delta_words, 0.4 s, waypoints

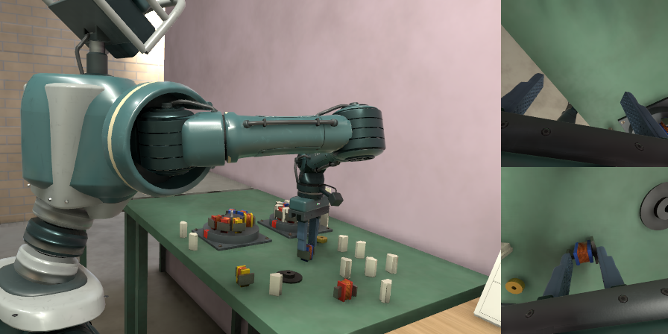R 159 343 980, 1 100 1, -67 1 -74, 35. L -251 255 1327, 0 100 0, 97 -1 -25, 110. Base. Camera 1206, 1 16 99, 100 -5 0

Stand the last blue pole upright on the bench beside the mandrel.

R right 0 close 35 B500500500
